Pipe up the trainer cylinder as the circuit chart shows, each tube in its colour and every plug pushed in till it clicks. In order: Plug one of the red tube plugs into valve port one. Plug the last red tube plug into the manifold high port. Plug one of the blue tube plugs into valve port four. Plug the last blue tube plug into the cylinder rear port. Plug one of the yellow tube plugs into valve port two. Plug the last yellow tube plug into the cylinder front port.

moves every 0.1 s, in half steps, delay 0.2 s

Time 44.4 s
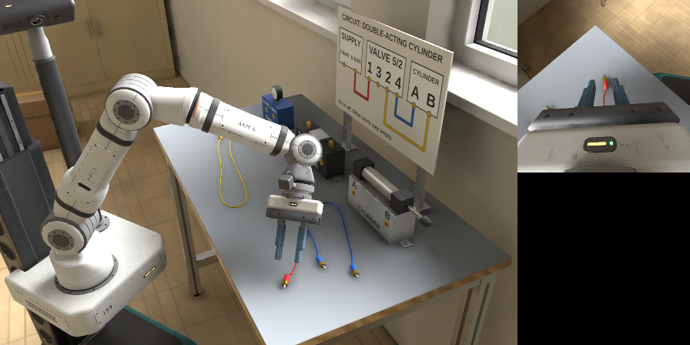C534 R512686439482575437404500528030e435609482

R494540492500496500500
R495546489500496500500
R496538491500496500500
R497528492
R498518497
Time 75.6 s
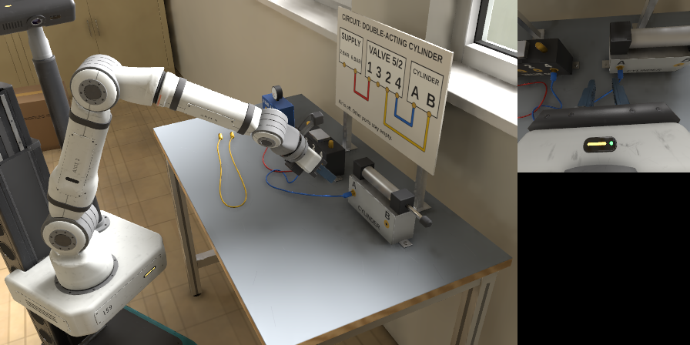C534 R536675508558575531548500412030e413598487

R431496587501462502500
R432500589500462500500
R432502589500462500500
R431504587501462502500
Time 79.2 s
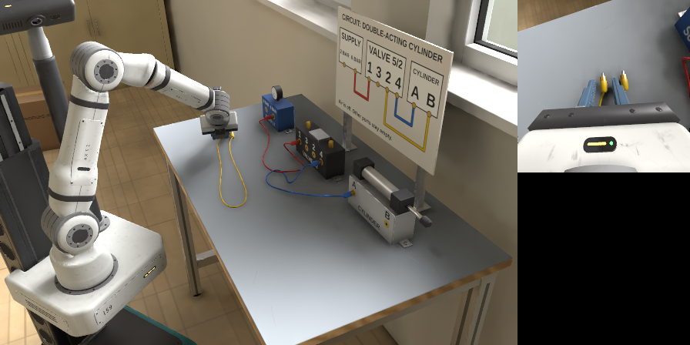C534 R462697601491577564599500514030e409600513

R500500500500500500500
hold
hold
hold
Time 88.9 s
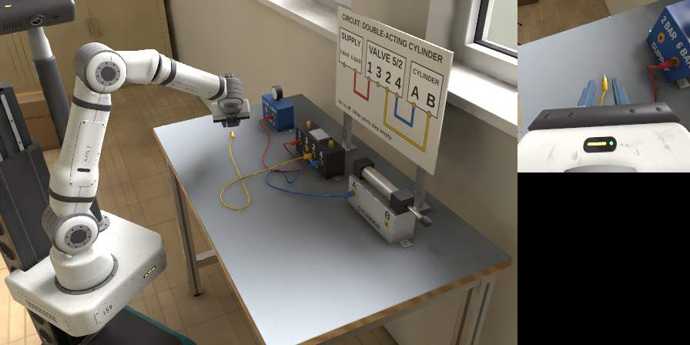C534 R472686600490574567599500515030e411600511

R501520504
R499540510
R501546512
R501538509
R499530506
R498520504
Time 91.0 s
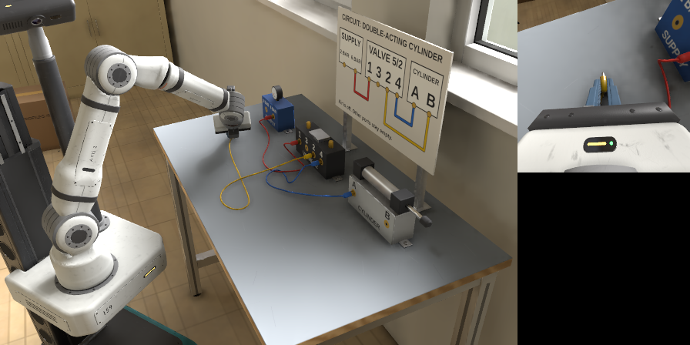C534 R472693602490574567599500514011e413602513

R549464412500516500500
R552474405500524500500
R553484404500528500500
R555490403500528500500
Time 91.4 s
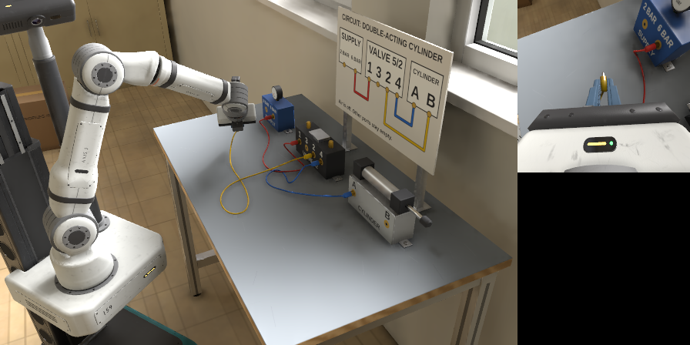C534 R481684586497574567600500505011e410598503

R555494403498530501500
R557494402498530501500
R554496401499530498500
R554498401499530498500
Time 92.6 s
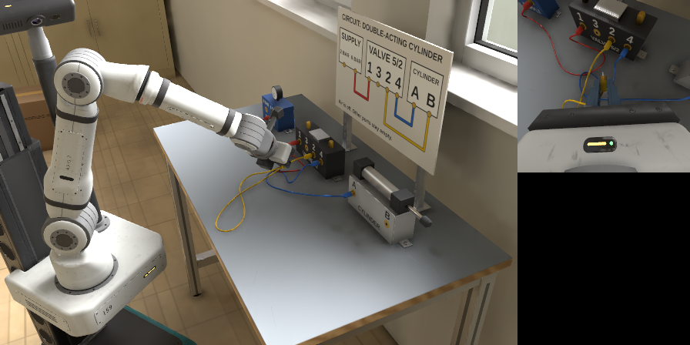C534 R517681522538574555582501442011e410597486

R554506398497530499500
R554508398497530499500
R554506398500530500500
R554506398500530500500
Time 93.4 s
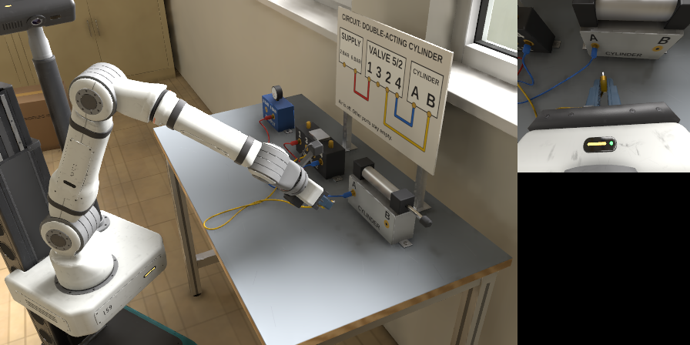C534 R540684479558574533549500413011e423603476

R550514442499510498500
R545512463
R535512484500502500500
R523510499
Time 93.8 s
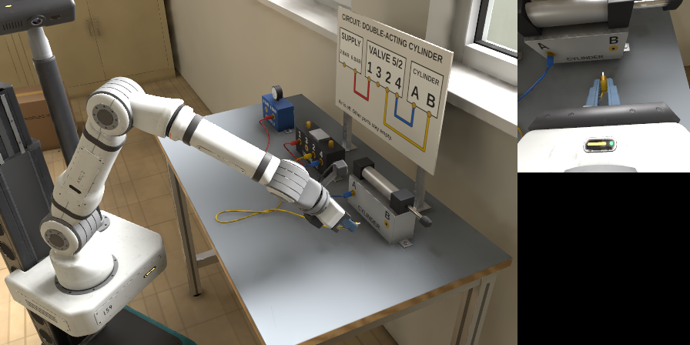C534 R553687463562574527540500408011e433609470

R512504507
R505500504
hold
hold
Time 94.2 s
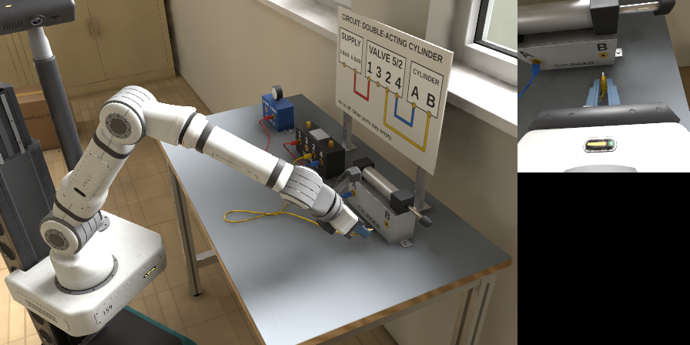C534 R556688463562574527540500408011e436611470

hold
R518496505
R536494510
R537496511
R528494510499500498500
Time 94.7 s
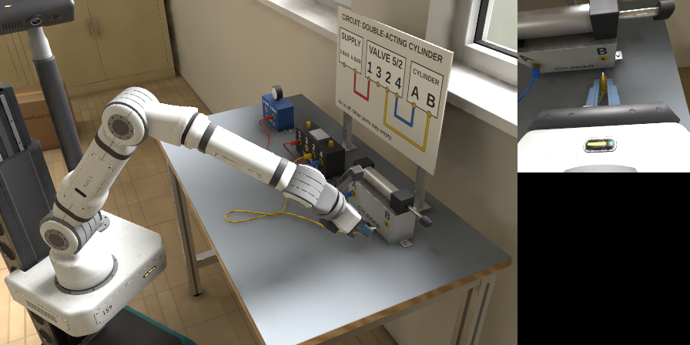C534 R560688464561574527540501408011e438613470

R523494509
R517498508
R515500504
R516500506
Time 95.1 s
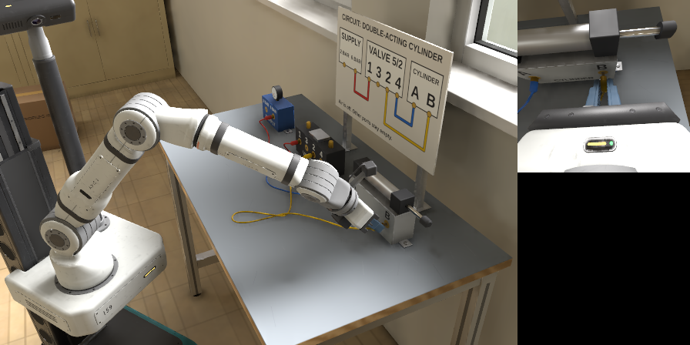C534 R565687466561574527540500408011e442616471

R519500507
R520500508
hold
hold
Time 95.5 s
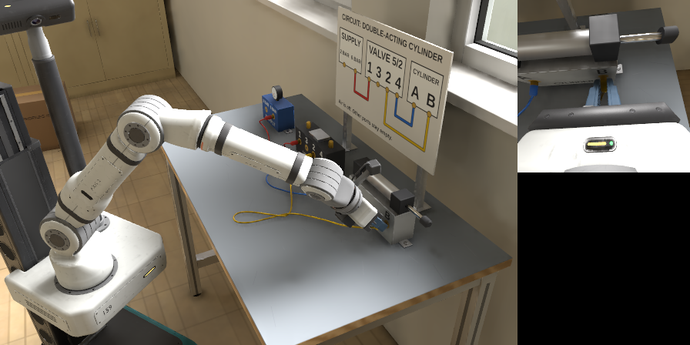C534 R566687467561575527540500408011e443617471

R506500501
R499500498
hold
hold
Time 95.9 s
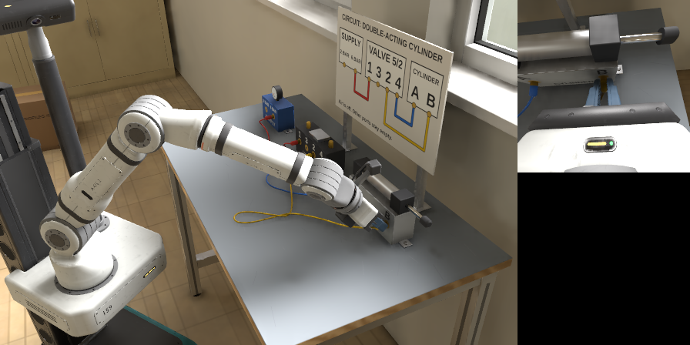C534 R566687467562574527540500408011e443617471

R499498498500500500519
hold
hold
R497500499
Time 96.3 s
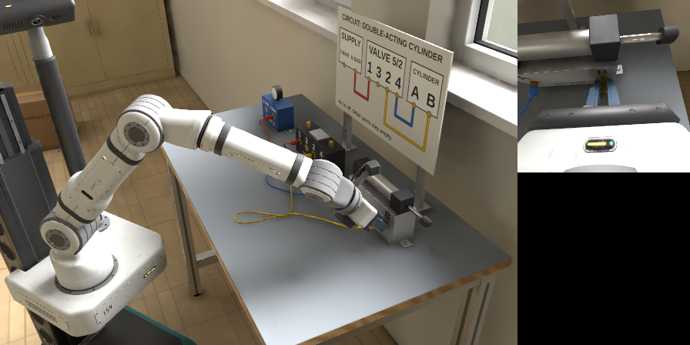C534 R566687466562574527540500408019e443617471

hold
hold
hold
hold
R487476495
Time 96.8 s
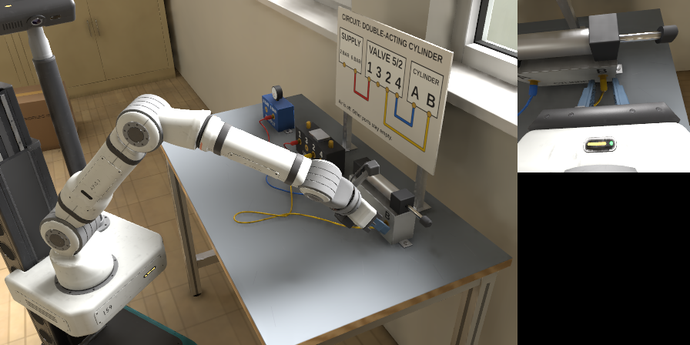C534 R566687466562574527540500408030e443617471

R472450487500500500503
R453430481
R444426478500500500518
R434422474
R432424471499500503524
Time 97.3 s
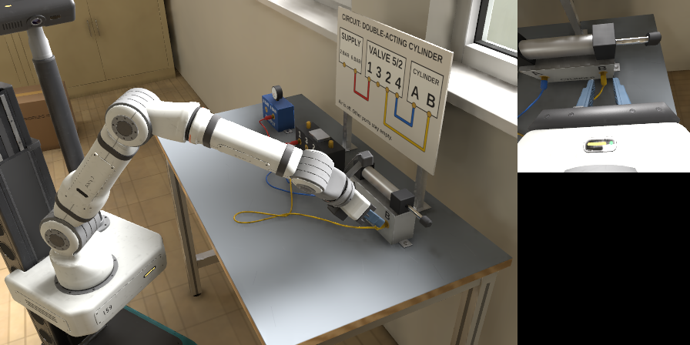C534 R557675463562574527540500408042e433609471

R433430473
R437440475500500500510
R449452479
R466466485
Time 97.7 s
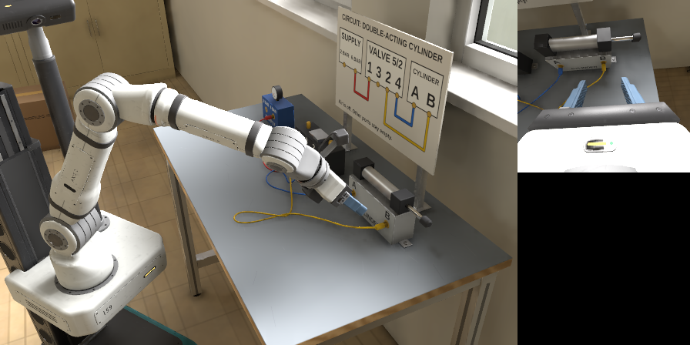C534 R543659457562574527540500408070e420602471

R483484492
hold
R500500500
hold
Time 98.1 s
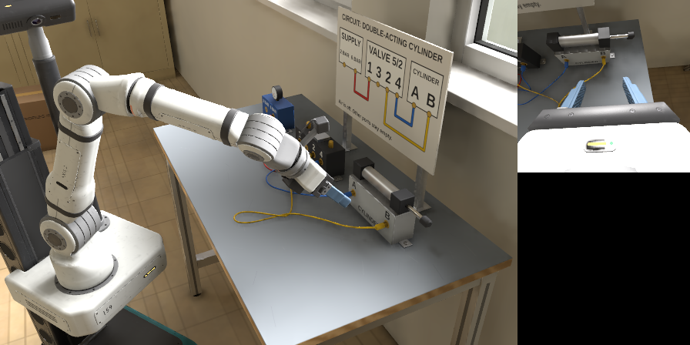C534 R538655454562574527540500408070e415600471

hold
hold
hold
hold
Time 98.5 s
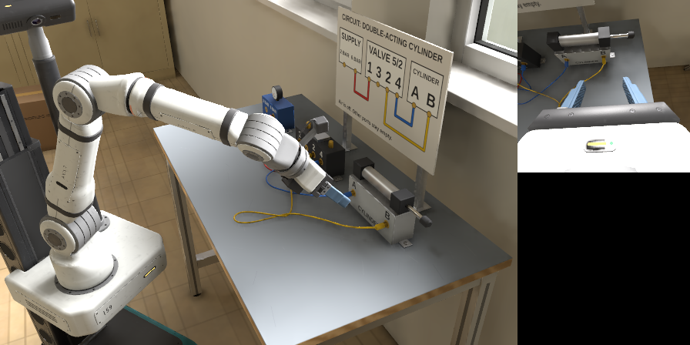C534 R538655454562574527540500408070e415600471

hold
hold
hold
hold
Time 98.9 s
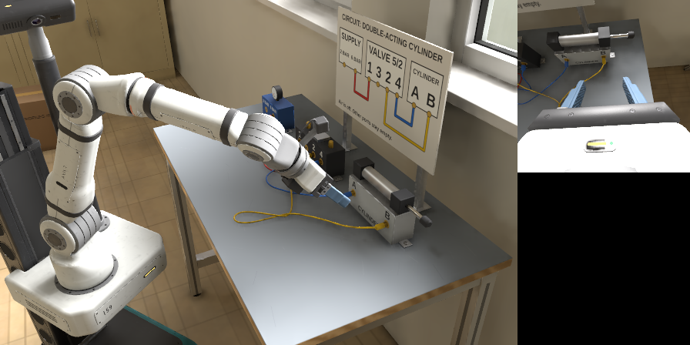C534 R538655454562574527540500408070e415600471

done
